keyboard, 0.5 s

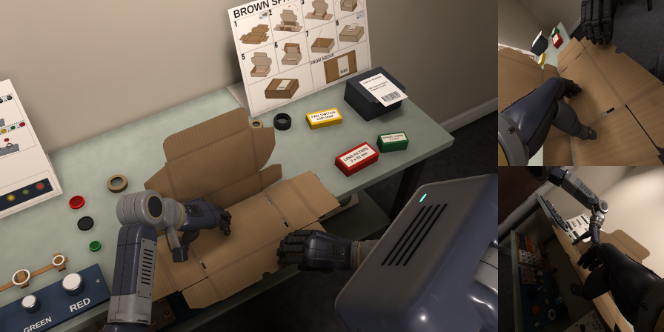R 77 951 536, -59 75 29, -79 -62 -1, 41, tips 15 19 124, 21 75 126, 4 76 125, -12 77 122, -28 79 109. L -116 942 592, -4 100 9, -86 1 -50, 89, tips 14 6 124, 21 -99 125, 4 -97 125, -12 -99 122, -28 -98 106. Base. Camera 1758, -2 76 65, 100 2 0

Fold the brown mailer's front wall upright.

R> a28 f2 w13 z3 thumb -1 -11 2 index 0 6 1 middle 0 3 1 L> x1 thumb 1 -1 -1 middle 0 -1 0
